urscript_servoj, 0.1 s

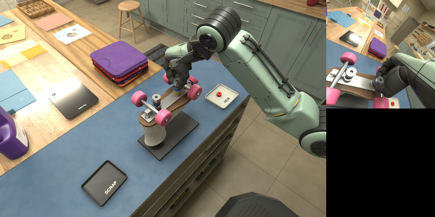R joints -20 14 115 -21 -97 26, 604 131 265, 0 -1 -100, 97 -26 0, 15, tips 21 39 148, 30 74 149, 8 73 149, -13 48 75. Torso joints 840. Camera 270 484 704, 49 -42 -76, -68 -74 -3
servoj([-0.3474, 0.2497, 2.0003, -0.3591, -1.6923, 0.4589])
rq_move(221)
set_thumb([0.021, 0.039, 0.148])
set_index([0.030, 0.074, 0.149])
set_middle([0.008, 0.073, 0.149])
set_ring([-0.013, 0.048, 0.075])
set_torso([0.840])

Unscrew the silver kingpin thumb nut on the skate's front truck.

servoj([-0.2476, 0.2313, 2.0305, -0.1059, -1.6261, 0.1365])
rq_move(255)
set_thumb([0.023, 0.067, 0.137])
set_index([0.028, 0.060, 0.145])
set_middle([0.007, 0.059, 0.143])
set_ring([-0.013, 0.048, 0.072])
